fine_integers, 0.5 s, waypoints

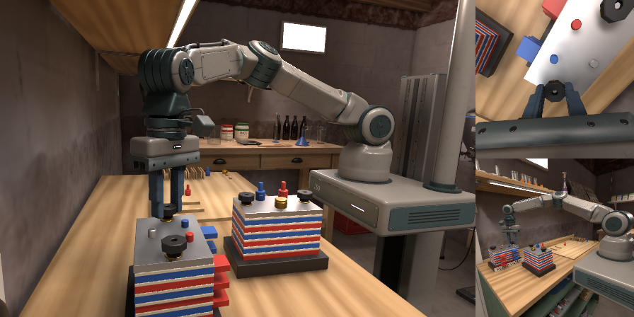R 654 252 1006, 0 1 -100, 78 63 0, 31. Base. Camera 680 757 1180, -28 -95 -17, -96 27 4
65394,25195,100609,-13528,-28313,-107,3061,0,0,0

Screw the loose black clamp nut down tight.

65401,25213,100704,-26095,-17370,-23,1855,2,0,2
